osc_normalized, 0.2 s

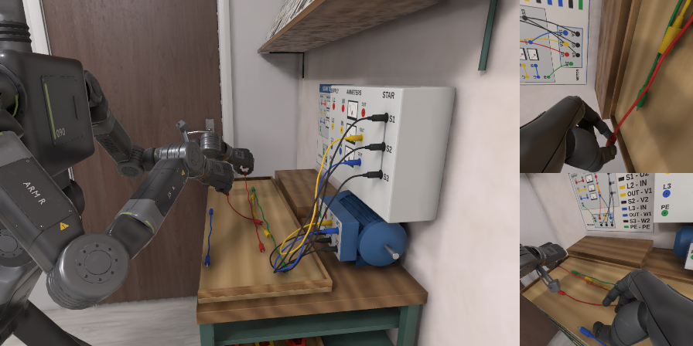R 381 129 138, -19 72 -67, 97 26 0, 14, tips 15 27 124, 15 68 126, 6 43 74, -10 40 66, -21 39 59. L 491 467 70, 11 71 -70, -99 6 -9, 1, tips 13 -34 124, 16 -57 126, 7 -44 67, -10 -42 60, -22 -40 54. Base. Camera 415 -754 418, 11 96 -28, 99 -11 -1

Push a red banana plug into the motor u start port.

[0.000, 0.000, 0.000, 0.000, 0.000, 0.000, 0.71, 0.000, 0.000, 0.000, 0.000, 0.000, 0.000, 0.000, 0.000, 0.000, 0.000, 0.000, 0.000, 0.000, 0.000, 0.000, -0.002, -0.008, 0.224, 0.154, -0.061, -0.119, 1.00, 0.000, 0.000, 0.000, 0.000, 0.000, 0.000, 0.000, 0.000, -0.007, 0.000, 0.000, 0.000, 0.000, 0.000, 0.000, 0.000, 0.000, 0.000]
